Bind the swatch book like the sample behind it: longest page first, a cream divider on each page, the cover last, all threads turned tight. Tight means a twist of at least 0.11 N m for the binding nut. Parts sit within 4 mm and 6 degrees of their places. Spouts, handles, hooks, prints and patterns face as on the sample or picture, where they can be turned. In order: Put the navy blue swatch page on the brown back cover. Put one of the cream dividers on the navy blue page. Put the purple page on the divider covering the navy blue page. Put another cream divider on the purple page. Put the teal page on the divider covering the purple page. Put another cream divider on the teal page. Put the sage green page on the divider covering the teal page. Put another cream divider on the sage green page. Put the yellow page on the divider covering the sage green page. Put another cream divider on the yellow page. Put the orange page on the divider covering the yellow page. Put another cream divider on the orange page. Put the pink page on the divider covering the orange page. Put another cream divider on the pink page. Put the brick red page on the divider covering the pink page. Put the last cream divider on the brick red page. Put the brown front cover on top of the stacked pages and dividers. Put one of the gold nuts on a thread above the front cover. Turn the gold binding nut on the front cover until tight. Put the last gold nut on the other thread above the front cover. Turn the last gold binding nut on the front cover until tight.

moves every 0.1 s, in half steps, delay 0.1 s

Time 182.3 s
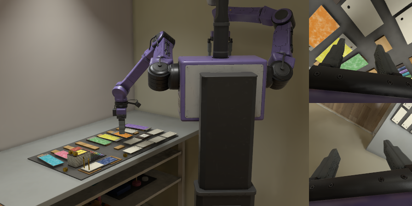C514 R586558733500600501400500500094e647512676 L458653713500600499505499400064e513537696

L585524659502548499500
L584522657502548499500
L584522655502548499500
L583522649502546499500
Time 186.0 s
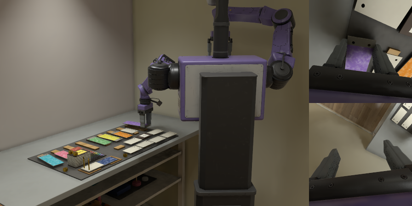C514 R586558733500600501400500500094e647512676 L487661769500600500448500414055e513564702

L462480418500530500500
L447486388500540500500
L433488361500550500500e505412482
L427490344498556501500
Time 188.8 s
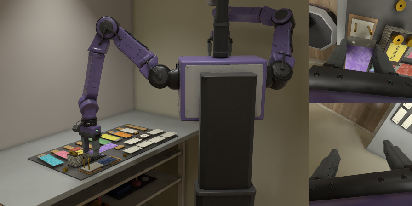C514 R586558733500600501400500500094e647512676 L430651632500600500422500563055e454516639

hold
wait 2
L500500500
L498500496
L494502492
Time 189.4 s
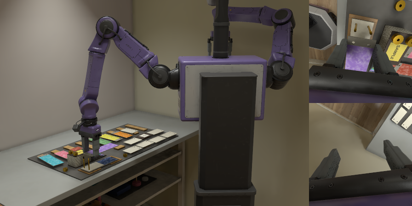C514 R586558733500600501400500500094e647512676 L430651632500600500422500563055e454516639

L490502487
L485502483e492508497
L484502481e493508499
L487502482e494508501
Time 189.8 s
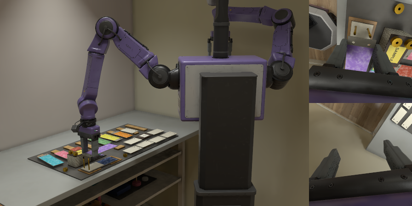C514 R586558733500600501400500500094e647512676 L429651630500600500422500563055e453516638

L492502488
hold
L498500496
hold
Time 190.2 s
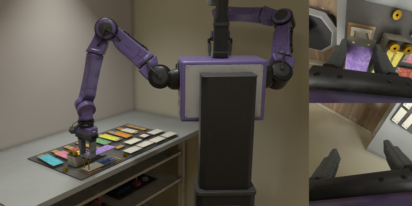C514 R586558733500600501400500500094e647512676 L427652628500600500422500563055e453517638

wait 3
L500502500
L500506500
L500508500
L500510500
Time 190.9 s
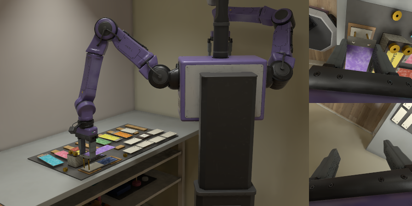C514 R586558733500600501400500500094e647512676 L427652628500600500422500563055e452518638

L500512500
L500514500
L500514500
L502514499e489512501
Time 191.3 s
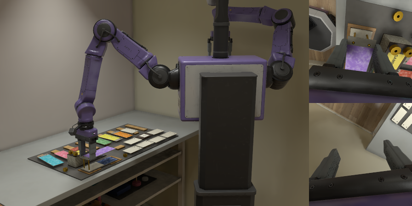C514 R586558733500600501400500500094e647512676 L427654628500600500422500563055e451519637

L502514499e490512502
L502514499
L500514500
L500514500
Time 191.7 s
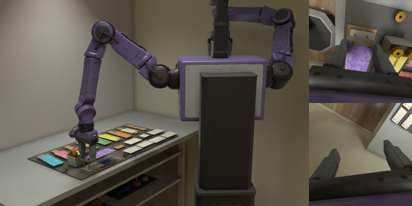C514 R586558733500600501400500500094e647512676 L427656628500600500422500563055e449521637

L500514500
L500514500
L500514500
L500516500
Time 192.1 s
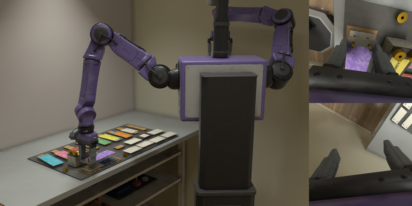C514 R586558733500600501400500500094e647512676 L427658628500600500422500563055e448523637

L500516500
L500514500
L500514500
L501514502
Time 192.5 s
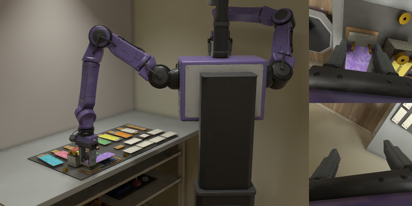C514 R586558733500600501400500500094e647512676 L427661628500600500422500563055e446525636

L501514502
L500514500
L500514500
L502514499
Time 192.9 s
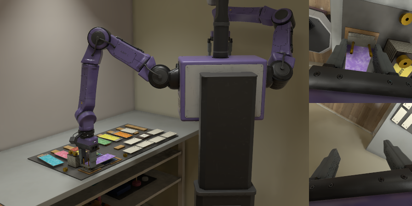C514 R586558733500600501400500500094e647512676 L427663628500600500422500563055e445526636

L500514500
L500512500500500500510
L500508500500500500509
hold
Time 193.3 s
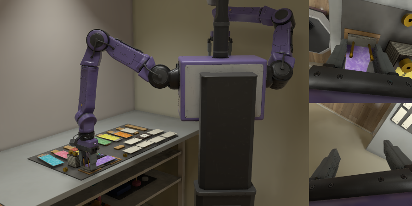C514 R586558733500600501400500500094e647512676 L427665628500600500422500563055e444528635

hold
hold
hold
L500490500e505492511
L500476500e515480517
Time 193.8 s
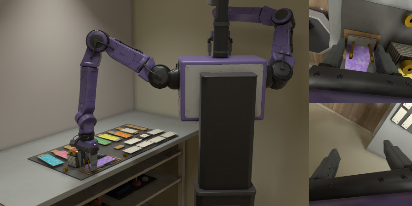C514 R586558733500600501400500500094e647512676 L427666628500600500422500563064e444529635

L500450500e531460528
L502428499e545444534
L503418501e553438537
L506422504e553444537
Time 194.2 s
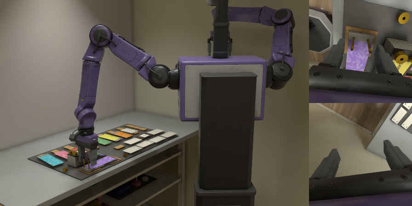C514 R586558733500600501400500500094e647512676 L427658628500600500422500563064e447524639

L514444516e544456532
L528466531e536468530
L546484556e532476531
L566494580e534478535
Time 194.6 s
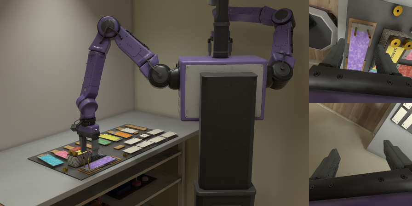C514 R586558733500600501400500500094e647512676 L429650629500600500422500562064e455516644

L586500603e537480542
L600506619e538486548
L608514628e532496554
L610522632e526506561
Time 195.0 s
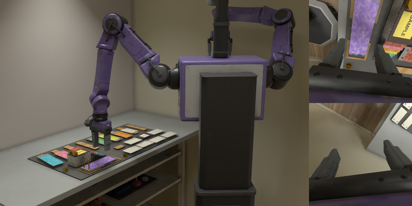C514 R586558733500600501400500500094e647512676 L442650646500600499422500562064e460513650

L612530631
L610536632
L609538630502498499500
L606538627
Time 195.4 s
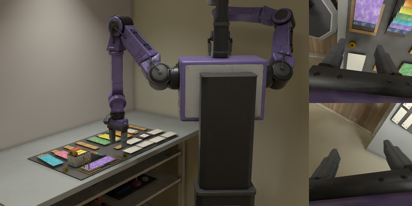C514 R586558733500600501400500500094e647512676 L459654666499600499422500563064e465515661

L595536613
L579532593
L556526564
L537518540
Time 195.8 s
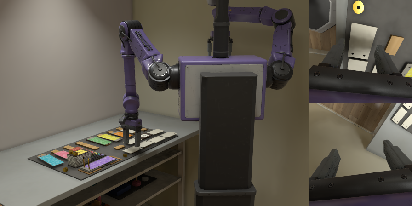C514 R586558733500600501400500500094e647512676 L474660683499600499422500562064e474520677

hold
L507504510
hold
hold
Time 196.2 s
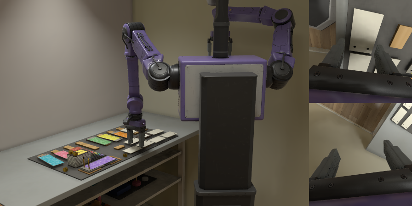C514 R586558733500600501400500500094e647512676 L477662687500600500422500562064e478523681

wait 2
L496506502
L495514503
L495522503
L496528502
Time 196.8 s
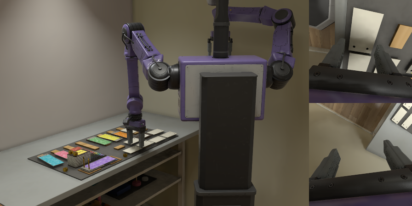C514 R586558733500600501400500500094e647512676 L477662687500600500421500562064e477524681

L498524501
L500518500500502500500
hold
hold
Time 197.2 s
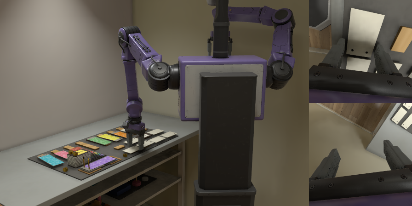C514 R586558733500600501400500500094e647512676 L476666687500600500422500562064e473527681

hold
L500500500500500500484
hold
L500500500
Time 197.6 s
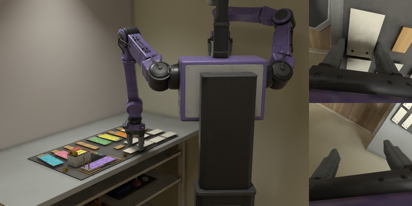C514 R586558733500600501400500500094e647512676 L476667687500600500422500563055e472528682

hold
L500500500502500499492
hold
hold
L500500500500500500500
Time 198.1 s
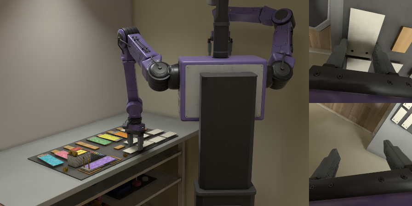C514 R586558733500600501400500500094e647512676 L476667687500600500422500563055e472528681

hold
hold
hold
L500490500
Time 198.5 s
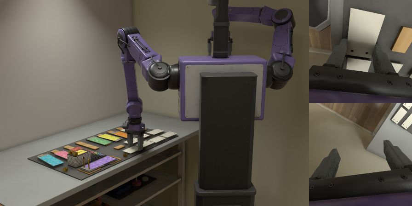C514 R586558733500600501400500500094e647512676 L476667687500600500422500563055e472528681

L500478500500498500500
L498462496500494500500
L494452492500486500500
L484458481500470500500
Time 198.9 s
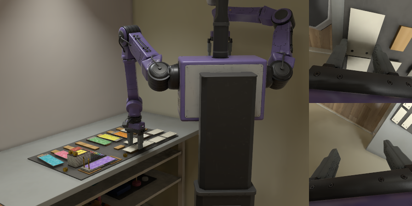C514 R586558733500600501400500500094e647512676 L476665687500600500422500562055e474525681

L474470468500452500500
L461482454500430500500
L452488441500414500500
L445492435500402500500e419492421
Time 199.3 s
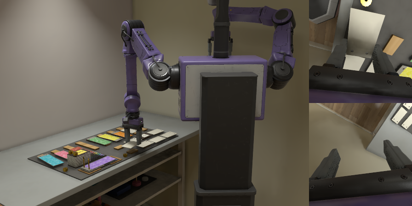C514 R587558733500600501400500500094e647512676 L473658683500600500410500544055e475520677

L445492429500398500500e419494412
L445492429500396500500e427494410
L446490426500394500500e441494413
L446492428498394501500e459492426
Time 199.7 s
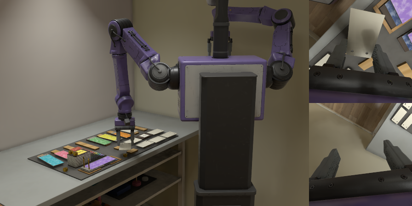C514 R586558733500600501400500500094e647512676 L464657673500600501400500492055e463518664

L445492429497394499500e483490455
L445492429497394499500e506490489
L443490430500394500500e526492532
L441490430501394502500e530500550
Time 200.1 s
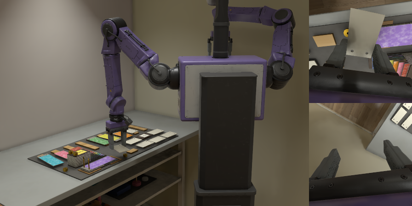C514 R586558733500600501400500500094e647512676 L455656662501600500421500438055e458517655

L442488432501394502500
L444490431500394500500
L443490430500394500500
L442490428500394500500
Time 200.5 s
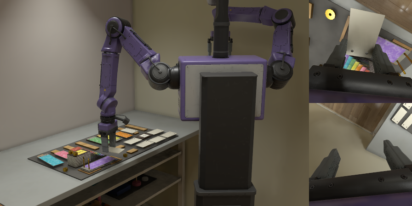C514 R586558733500600501400500500094e647512676 L446654651500600500468500405055e462517661

L442490428498394501500
L442490428498394501500e485524511
L444490431500394500500e482528508
L447492434500400500500
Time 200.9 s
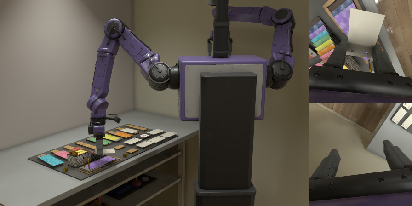C514 R586558733500600501400500500094e647512676 L437653640500600500524500403055e460520662

L452494441500410500500
L462496452500428500500
L470498465500446500500
L484498479500466500500
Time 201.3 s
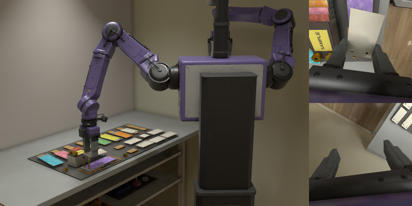C514 R586558733500600501400500500094e647512676 L429652631500600500568500427055e457524663

L492500488
hold
hold
hold
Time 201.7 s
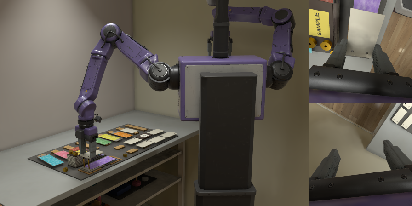C514 R586558733500600501400500500094e647512676 L427652628500600500578500437055e455525662

hold
L500502500
L500504500
L500508500
L500510500
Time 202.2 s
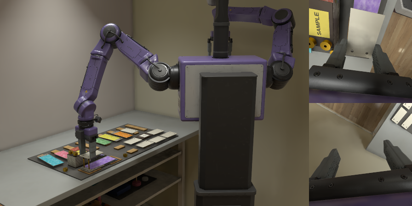C514 R586558733500600501400500500094e647512676 L427652628500600500578500437055e455525662

L500512500
L500514500
L500514500
L500514500
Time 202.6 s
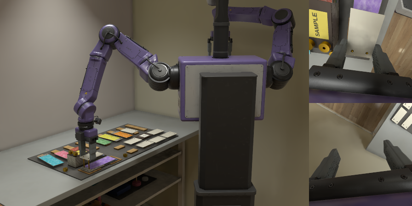C514 R586558733500600501400500500094e647512676 L427654628500600500578500437055e454526661

L502514499
L500514500
L500516500
L500516500
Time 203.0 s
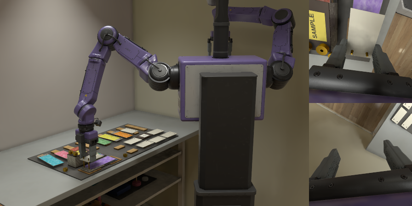C514 R586558733500600501400500500094e647512676 L427656628500600500578500437055e452528660

L500516500
L500514500
L500514500
L502514499
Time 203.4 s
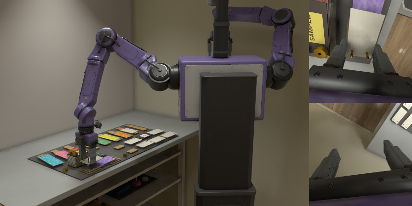C514 R586558733500600501400500500094e647512676 L427659628500600500578500437055e451529659

L502516499500498500500
L500514500
L500514500
L500514500
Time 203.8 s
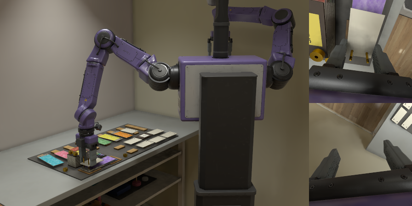C514 R586558733500600501400500500094e647512676 L427661628500600500578500438055e449531658

L500516500
L500516500
L500516500
L500514500500500500510
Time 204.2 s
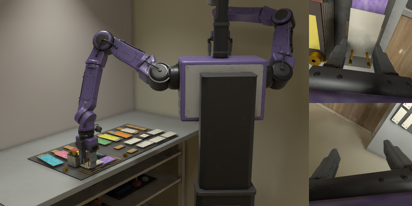C514 R586558733500600501400500500094e647512676 L427663628500600500578500438055e448532657

L500510500500500500509
hold
hold
hold
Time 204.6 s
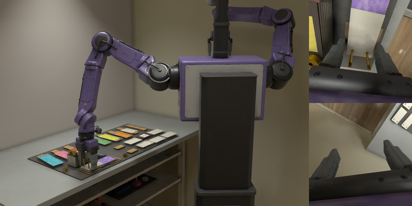C514 R586558733500600501400500500094e647512676 L427665628500600500578500438064e447534656

hold
L500490500
L502476499
L500448500
L500426500e546456538
L498414501500502500500
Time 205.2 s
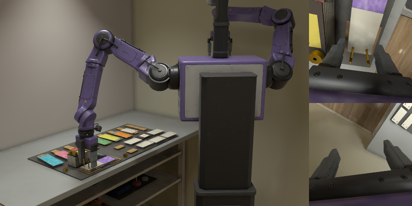C514 R586558733500600501400500500094e647512676 L427661628500600500578500438064e448531657

L495416504500506500500
L480436514500518500500
L462460522500534500500
L434480538500554500500
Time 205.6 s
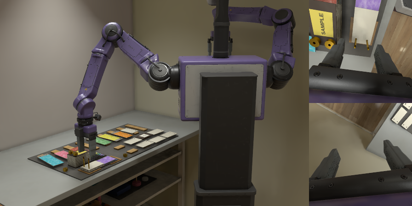C514 R587558733500600501400500500094e647512676 L426649629500600500575500434064e457524663

L411492550500572500500
L393498563500588500500
L383500570500598500500e479540512
L377500573500602500500
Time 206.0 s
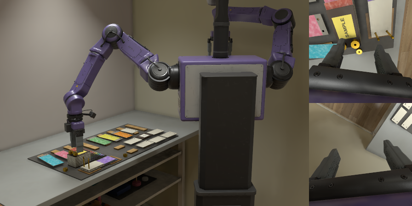C514 R586558733500600501400500500094e647512676 L412647637500600500545500411064e457526665

L375500574500604500500
L375508574500604500500
L375518574501604502500
L377538573501602502500
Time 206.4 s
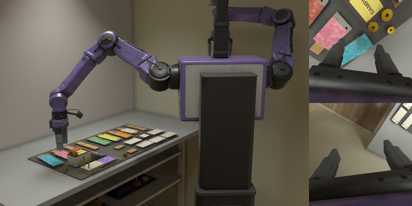C514 R586558733500600501400500500094e647512676 L393648648501600500490500401064e452534666

L381554571501598502500
L396564562501586502500
L413564550501570502500
L438550533502548504500
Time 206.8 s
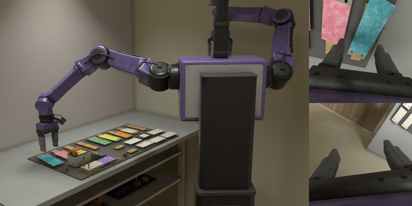C514 R586558733500600501400500500094e647512676 L377655658501600499446500416064e443549661

L460534519502530504500
L480518509
hold
hold
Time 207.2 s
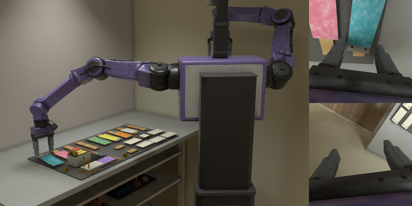C514 R586558733500600501400500500094e647512676 L369661663500600500428500430064e439560656

hold
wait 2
L501506502
L502514504500502500500
L502524504
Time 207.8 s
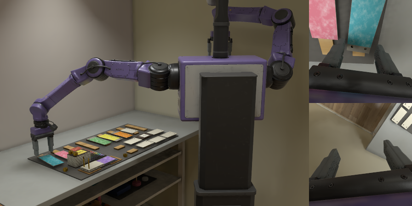C514 R586558733500600501400500500094e647512676 L368662663500600500428500430064e439561656

L501530502
L500526500
L498518501
L499510498
